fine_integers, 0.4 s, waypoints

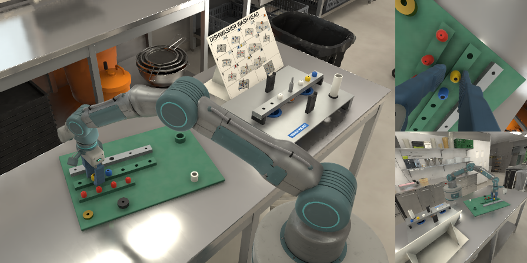R 607 469 38, 10 3 -99, 94 33 10, 33. Base. Camera -420 552 1041, 70 -32 -64, -42 -91 1
60689,46886,3844,17772,25131,1290,3303,0,0,0

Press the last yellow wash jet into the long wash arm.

60729,46829,3812,17771,25132,1299,3,0,12,2
